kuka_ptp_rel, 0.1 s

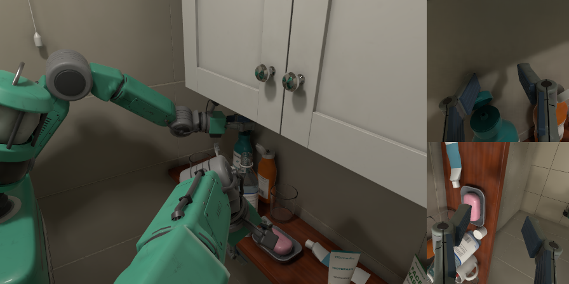R joints 158 40 43 121 -72 -57 156, 478 -244 1301, 50 5 -87, -87 4 -49, 62. L joints 148 -12 0 95 157 -38 28, 732 141 1375, 94 -33 -9, -33 -94 0, 48. Torso joints 440. Camera 171 -621 1764, 44 78 -44, 87 -49 0

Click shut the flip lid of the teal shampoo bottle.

L: PTP_REL {A1 0.91, A2 0.54, A3 0.65, A4 0.80, A5 -1.50, A6 2.00, A7 0.76}
